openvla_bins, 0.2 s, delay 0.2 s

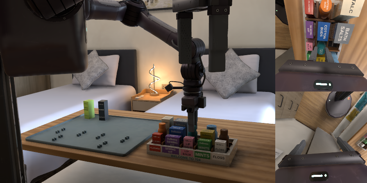R 93 -49 470, 4 98 19, -20 -18 96, 110. L 200 130 1128, 4 98 19, 46 -18 87, 25. Base. Camera 448, -4 -98 -19

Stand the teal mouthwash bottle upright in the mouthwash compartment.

128 128 128 128 128 128 255 128 129 128 128 128 128 89 128 128 128
